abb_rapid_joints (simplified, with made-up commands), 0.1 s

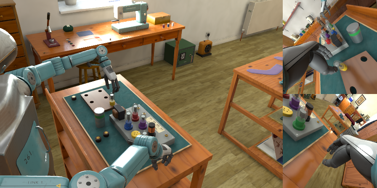R joints 79 2 -92 57 -115 47 -153, 581 60 104, 0 0 -100, 81 58 0, 32, tips 15 23 125, 21 70 126, 4 70 126. L joints 18 71 -1 57 102 -87 -81, 369 600 139, 0 0 -100, -64 77 0, 40, tips 15 -19 125, 21 -75 126, 4 -74 125. Torso joints 472. Base. Camera 419 -603 915, 9 82 -56, 100 -9 3
T_ROB_R: MoveAbsJ [79.2,2.2,-92.1,56.8,-115.5,46.8,-152.6], v10, fine, tool0;
T_ROB_R: g_MoveTo 31.9;
T_ROB_R: Set_thumb [15.2,23.2,124.5];
T_ROB_R: Set_index [21.0,70.1,125.5];
T_ROB_R: Set_middle [4.2,70.1,125.6];
T_ROB_L: MoveAbsJ [18.3,71.0,-0.6,57.2,102.5,-87.2,-80.7], v10, fine, tool0;
T_ROB_L: g_MoveTo 40.4;
T_ROB_L: Set_thumb [14.9,-19.1,124.5];
T_ROB_L: Set_index [21.3,-74.6,125.9];
T_ROB_L: Set_middle [4.2,-74.3,125.2];
Set_torso [472.0];
Set_base [0.0,0.0,0.0];

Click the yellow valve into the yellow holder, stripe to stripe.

T_ROB_R: MoveAbsJ [79.2,2.3,-92.1,56.9,-115.5,46.9,-152.5], v10, fine, tool0;
T_ROB_R: g_MoveTo 32.5;
T_ROB_R: Set_thumb [15.4,23.2,124.6];
T_ROB_R: Set_index [21.0,70.7,125.2];
T_ROB_R: Set_middle [4.2,69.6,125.2];
T_ROB_L: MoveAbsJ [18.2,71.0,-0.6,57.4,102.4,-87.2,-80.5], v10, fine, tool0;
T_ROB_L: g_MoveTo 40.5;
T_ROB_L: Set_thumb [14.9,-18.4,124.5];
T_ROB_L: Set_middle [4.3,-74.3,125.1];
